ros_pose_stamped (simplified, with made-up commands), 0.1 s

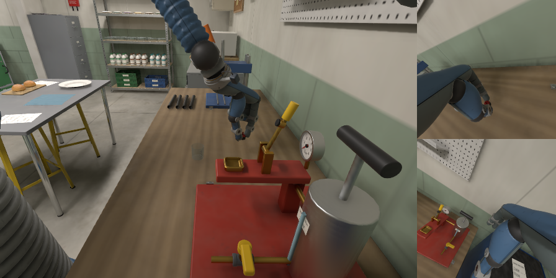R 771 -311 468, 0 0 -100, 100 0 0, 154, tips 26 -17 196, 37 167 199, 7 168 200, -22 168 194. L 892 284 76, 7 -6 -100, -76 -65 -1, 5, tips 26 -54 198, 30 -96 200, 11 -72 101, -19 -68 90. Camera 756 -431 437, 1 88 -48, 100 0 2
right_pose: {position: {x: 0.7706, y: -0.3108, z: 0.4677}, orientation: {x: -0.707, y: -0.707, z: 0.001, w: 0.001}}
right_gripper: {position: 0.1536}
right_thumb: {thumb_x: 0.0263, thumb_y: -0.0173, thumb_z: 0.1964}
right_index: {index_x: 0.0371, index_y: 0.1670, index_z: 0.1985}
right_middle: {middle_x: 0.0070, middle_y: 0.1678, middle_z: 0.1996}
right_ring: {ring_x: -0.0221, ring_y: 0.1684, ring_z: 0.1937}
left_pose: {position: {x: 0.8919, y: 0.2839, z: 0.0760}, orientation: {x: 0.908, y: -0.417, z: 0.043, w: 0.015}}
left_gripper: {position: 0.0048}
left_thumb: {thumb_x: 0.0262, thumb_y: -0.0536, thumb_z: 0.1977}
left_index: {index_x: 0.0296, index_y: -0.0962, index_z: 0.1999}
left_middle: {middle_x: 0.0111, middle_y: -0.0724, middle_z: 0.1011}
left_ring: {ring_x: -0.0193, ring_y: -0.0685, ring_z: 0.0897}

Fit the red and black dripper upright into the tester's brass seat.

right_pose: {position: {x: 0.7709, y: -0.3108, z: 0.4675}, orientation: {x: -0.707, y: -0.707, z: 0.000, w: 0.001}}
left_pose: {position: {x: 0.8855, y: 0.2549, z: 0.1085}, orientation: {x: 0.910, y: -0.413, z: 0.038, w: 0.017}}
left_gripper: {position: 0.0000}
left_thumb: {thumb_x: 0.0274, thumb_y: -0.0646, thumb_z: 0.1945}
left_index: {index_x: 0.0309, index_y: -0.0862, index_z: 0.1970}
left_middle: {middle_x: 0.0111, middle_y: -0.0718, middle_z: 0.1016}
left_ring: {ring_x: -0.0189, ring_y: -0.0682, ring_z: 0.0899}
